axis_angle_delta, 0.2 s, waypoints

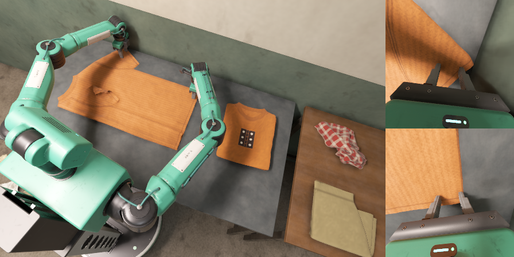R 759 -78 19, 0 0 -100, 98 22 0, 44. L 764 422 17, 0 1 -100, 98 21 0, 44. Base. Camera 52 -379 1175, 40 15 -90, 52 -85 8

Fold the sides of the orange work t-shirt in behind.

right position: 0.0 0.0 -0.3
left position: 0.0 0.0 -0.4
base: 0.0 0.0 0.0
